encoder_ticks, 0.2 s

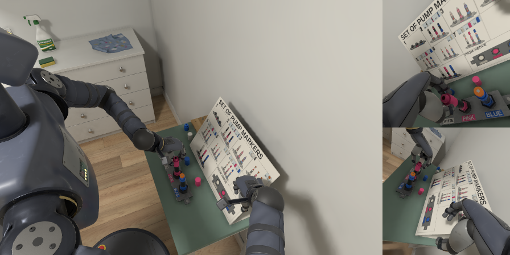R joints 75 52 -93 99 97 -44 -31, 519 -157 202, 0 0 -100, 34 94 0, 45, tips 15 16 124, 23 77 125, 6 77 125, -10 40 66, -22 40 60. L joints 33 40 -74 127 6 -95 87, 403 129 124, 0 0 -100, -98 -22 0, 19, tips 15 -28 124, 24 -62 125, 6 -62 125, -10 -40 65, -21 -39 60. Torso joints 823. Camera 243 -423 929, 26 63 -73, 91 -41 -3
2907,2640,995,3175,3153,1546,1694,45,15,16,124,23,77,125,6,77,125,-10,40,66,-22,40,60,2427,2499,1208,3489,2111,967,3043,19,15,-28,124,24,-62,125,6,-62,125,-10,-40,65,-21,-39,60,823

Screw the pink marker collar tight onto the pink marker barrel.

2907,2639,995,3175,3153,1546,1694,45,15,16,124,24,76,125,6,77,125,-10,40,65,-21,39,59,2440,2511,1193,3491,2119,989,3037,3,16,-43,120,23,-55,123,6,-55,122,-10,-40,63,-20,-39,57,823
